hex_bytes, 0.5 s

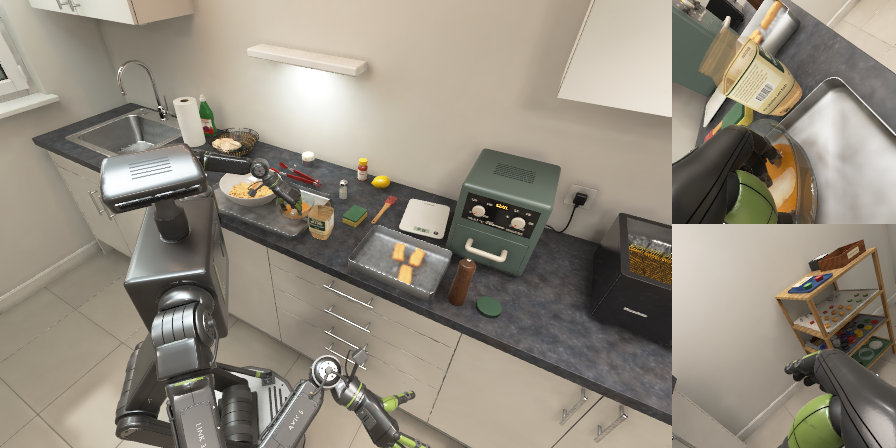R 180 801 324, 89 43 16, 17 0 -99, 96, tips 15 -12 123, 21 106 124, 4 106 126, -13 107 121, -27 101 104. L -167 884 1152, 10 98 19, -92 2 40, 28, tips 14 -17 124, 15 -78 125, 6 -43 74, -9 -40 66, -21 -39 60. Base. Camera 911, 0 63 77, 100 -1 0

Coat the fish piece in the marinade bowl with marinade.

7FF8057F58008008000008008008008008008008008008008008008008008008008287FE860800800800DB37F679D7FD8008678028008008008008007F2800800800800800800
